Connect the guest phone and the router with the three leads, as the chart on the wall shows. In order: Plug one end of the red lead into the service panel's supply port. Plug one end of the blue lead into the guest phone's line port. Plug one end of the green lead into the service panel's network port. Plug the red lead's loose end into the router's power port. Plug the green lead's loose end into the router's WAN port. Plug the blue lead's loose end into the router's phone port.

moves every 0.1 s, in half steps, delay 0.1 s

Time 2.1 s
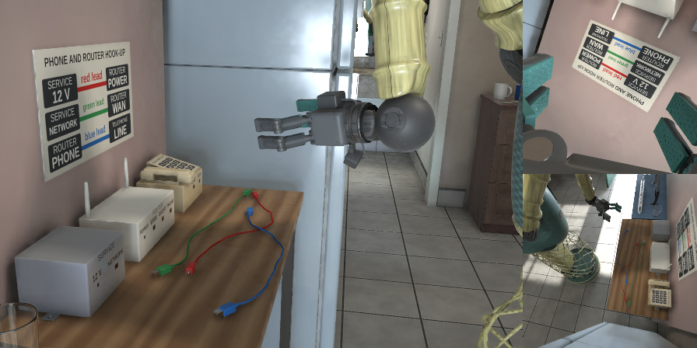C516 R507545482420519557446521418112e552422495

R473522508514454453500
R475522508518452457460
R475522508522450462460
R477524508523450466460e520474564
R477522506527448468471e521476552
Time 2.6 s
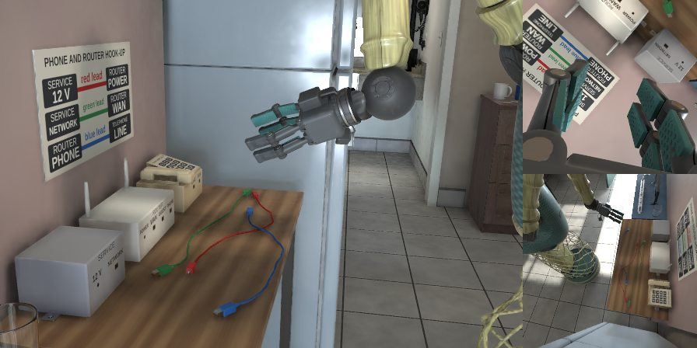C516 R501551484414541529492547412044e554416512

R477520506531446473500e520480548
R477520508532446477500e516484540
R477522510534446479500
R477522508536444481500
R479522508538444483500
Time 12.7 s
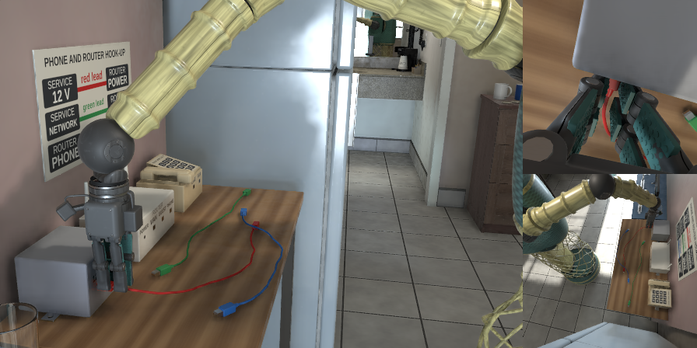C516 R440608456500600500516500599013e518474507

R506498499
hold
hold
R502498498500500500514
R500498498
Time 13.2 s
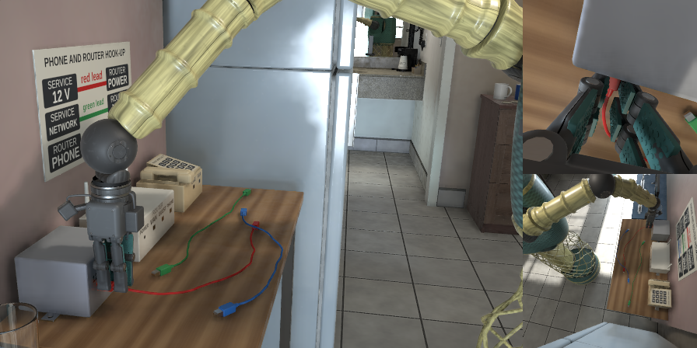C516 R440608456499600500516500599014e518472507

hold
hold
hold
hold
hold
R518476498
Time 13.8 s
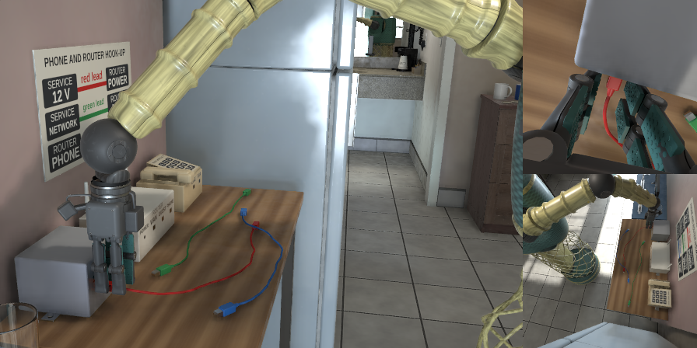C516 R440607456499600500515500599027e518472507

R538452500
R552444523498508504500
R557456552497520508500
R551472579495528510500e534418541
R545486595493534509500e532430545
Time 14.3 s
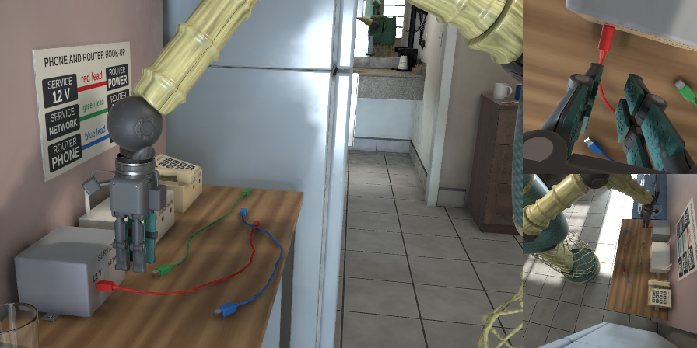C516 R452597463494600499524502597027e526451512

R543492602493538507500e530442541
R541494602495538506500e529450535
R541496604498538504500e525456534
R539496604498536502500
R539498604498536500500
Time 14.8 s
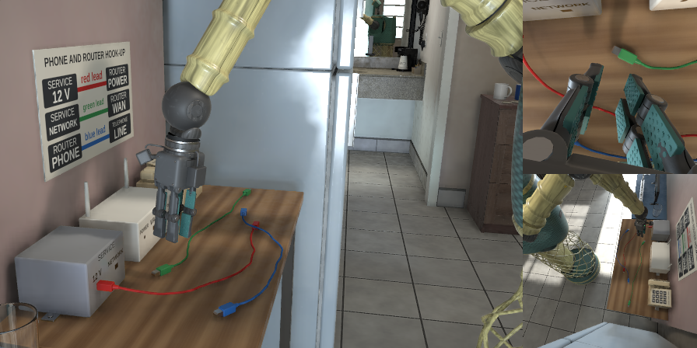C516 R461595488487599497553509585027e532440520

R539498602498536500500
R537498602498538500500
R539498604498538498500
R537500604498536498500
R537500604498536498500e517486550
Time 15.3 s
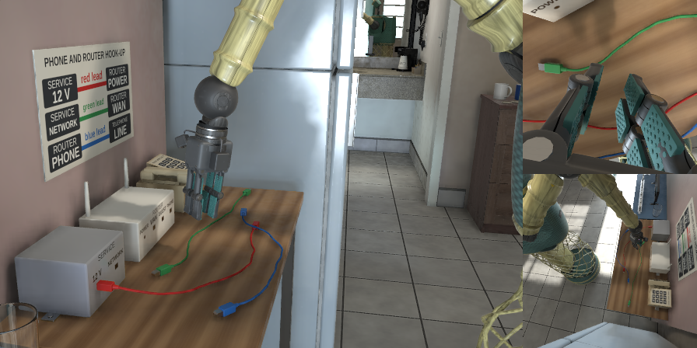C516 R472595519487599499580511558027e539432534

R537500604498538498500e517488552
R539500602498538498500e515490550
R539504602498536496500e513494551
R537506604499536492500e513500557
R537508604499538490500e512504561
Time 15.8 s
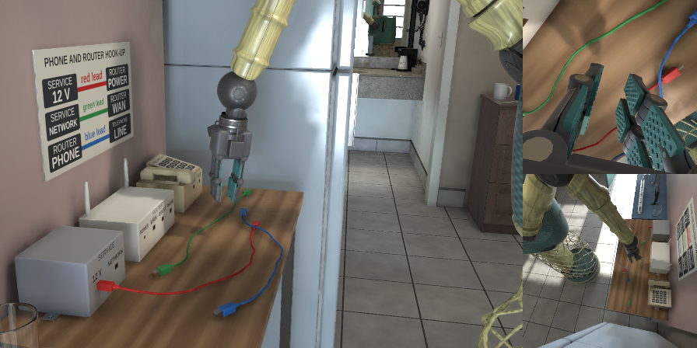C516 R482595547489599501596510527027e543430550

R537510604497536488500e510510563
R537524598497532488500e502520562
R532538585499526490500e495532558
R521552556499516494500e483540537
R508552523500506496500e475542514
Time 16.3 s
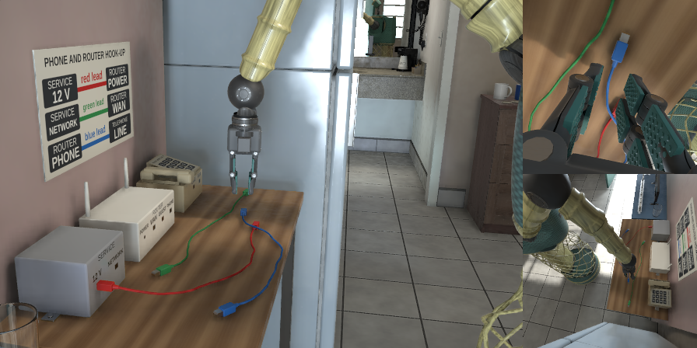C516 R491602573499600500600501498027e543437566

R502532502502502498500
R500510496
hold
hold
R495518493
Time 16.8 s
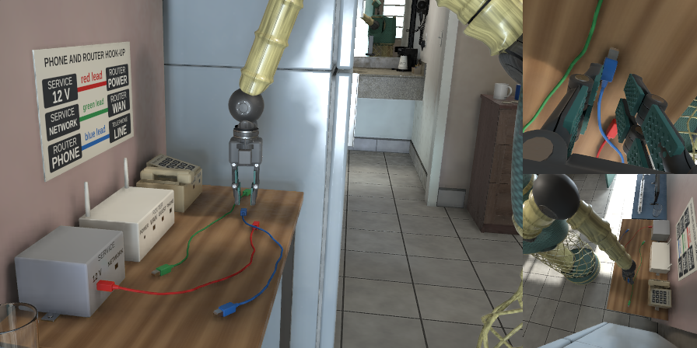C516 R492608574500600500600500496027e540440566

R491536489
R493540491
R496530498
R502516500
hold
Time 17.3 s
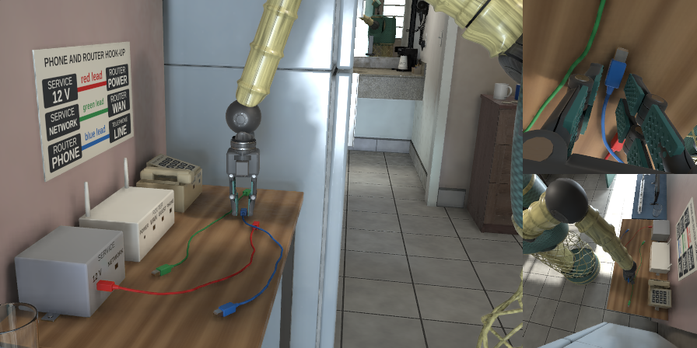C516 R490615573500600500600500497027e536446565

hold
hold
R500500498500500500473
hold
hold
